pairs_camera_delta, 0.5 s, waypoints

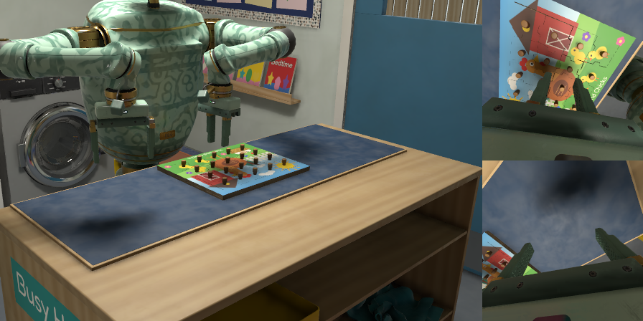R -265 -12 1263, -3 94 34, -94 9 -32, 110. L -62 -56 1500, -4 95 31, -76 -23 60, 39. Base. Camera 560, 3 -94 -34

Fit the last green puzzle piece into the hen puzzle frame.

R: position x=+0 y=+0 z=+0 rotation rx=+0.0 ry=+0.0 rz=-0.1 | L: position x=+57 y=-83 z=-72 rotation rx=+1.0 ry=-7.2 rz=-3.0 grip=+71 | base forward=+0 left=+0 turn_left=+0.0
